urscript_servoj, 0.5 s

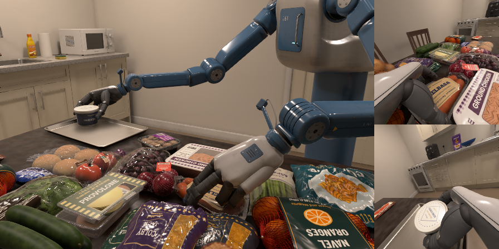R joints 43 10 -18 50 21 -28 65, 1078 -204 808, 52 62 -59, 77 -64 0, 96, tips 22 7 177, 34 126 178, 10 124 178, -14 61 79, -32 59 72. L joints 8 49 2 84 65 -51 15, 747 592 793, 18 -42 -89, -95 -30 -5, 134, tips 21 11 177, 34 -145 178, 9 -144 178, -14 -57 94, -31 -55 85. Torso joints 386. Camera 1001 1211 1195, -26 -91 -31, -96 28 0
servoj([0.7560, 0.1781, -0.3102, 0.8674, 0.3607, -0.4876, 1.1330]) # right
rq_move(75) # right
set_thumb([0.022, 0.007, 0.177]) # right
set_index([0.034, 0.126, 0.178]) # right
set_middle([0.010, 0.124, 0.178]) # right
set_ring([-0.014, 0.061, 0.079]) # right
set_little([-0.032, 0.059, 0.072]) # right
servoj([0.1367, 0.8504, 0.0329, 1.4706, 1.1296, -0.8855, 0.2601]) # left
rq_move(5) # left
set_thumb([0.021, 0.011, 0.177]) # left
set_index([0.034, -0.145, 0.178]) # left
set_middle([0.009, -0.144, 0.178]) # left
set_ring([-0.014, -0.057, 0.094]) # left
set_little([-0.031, -0.055, 0.085]) # left
set_torso([0.386])

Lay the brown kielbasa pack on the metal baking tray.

servoj([0.7566, 0.1786, -0.3104, 0.8677, 0.3617, -0.4888, 1.1323]) # right
rq_move(31) # right
set_thumb([0.021, -0.003, 0.177]) # right
set_index([0.034, 0.137, 0.178]) # right
set_middle([0.009, 0.137, 0.178]) # right
set_ring([-0.014, 0.058, 0.090]) # right
set_little([-0.030, 0.055, 0.082]) # right
servoj([0.1349, 0.8392, 0.0271, 1.4540, 1.1251, -0.8687, 0.2457]) # left
rq_move(4) # left
set_thumb([0.021, 0.012, 0.176]) # left
set_index([0.034, -0.144, 0.178]) # left
set_little([-0.030, -0.056, 0.085]) # left
